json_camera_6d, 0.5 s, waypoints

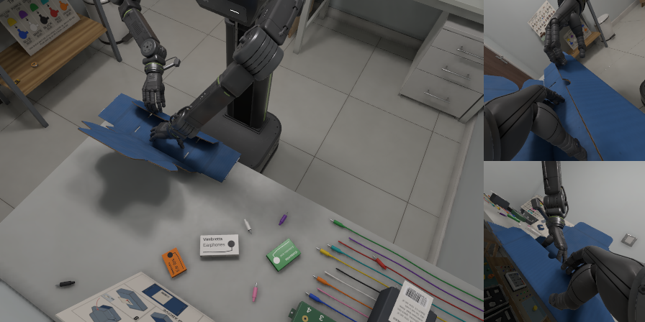R -283 -190 1133, 11 89 45, -4 45 -89, 45, tips 12 10 104, 18 68 105, 4 68 105, -10 67 102, -24 71 91. L -246 -70 1106, -5 50 86, 89 41 -18, 81, tips 13 9 104, 17 -86 105, 3 -91 104, -11 -91 102, -24 -88 86. Base. Camera 1740, 3 -50 -86
{"right": {"position": [-0.283, -0.190, 1.133], "rotation": [0.992, -0.082, -0.091, -0.044, 0.454, -0.890], "gripper": 0.045, "thumb": [0.012, 0.010, 0.104], "index": [0.018, 0.068, 0.105], "middle": [0.004, 0.068, 0.105], "ring": [-0.010, 0.067, 0.102], "little": [-0.024, 0.071, 0.091]}, "left": {"position": [-0.246, -0.070, 1.106], "rotation": [0.447, -0.763, 0.468, 0.893, 0.410, -0.184], "gripper": 0.081, "thumb": [0.013, 0.009, 0.104], "index": [0.017, -0.086, 0.105], "middle": [0.003, -0.091, 0.104], "ring": [-0.011, -0.091, 0.102], "little": [-0.024, -0.088, 0.086]}, "base": [0.000, 0.000, 0.000]}

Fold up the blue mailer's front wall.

{"right": {"position": [-0.289, -0.185, 1.134], "rotation": [0.993, -0.083, -0.089, -0.039, 0.474, -0.879], "gripper": 0.045, "thumb": [0.012, 0.010, 0.104], "index": [0.018, 0.069, 0.105], "middle": [0.004, 0.068, 0.105], "ring": [-0.011, 0.071, 0.103], "little": [-0.024, 0.071, 0.091]}, "left": {"position": [-0.245, -0.065, 1.116], "rotation": [0.449, -0.766, 0.460, 0.893, 0.402, -0.202], "gripper": 0.081, "thumb": [0.012, 0.008, 0.105], "index": [0.017, -0.088, 0.104], "middle": [0.003, -0.089, 0.106], "ring": [-0.011, -0.090, 0.102], "little": [-0.024, -0.089, 0.086]}, "base": [0.000, 0.000, 0.000]}
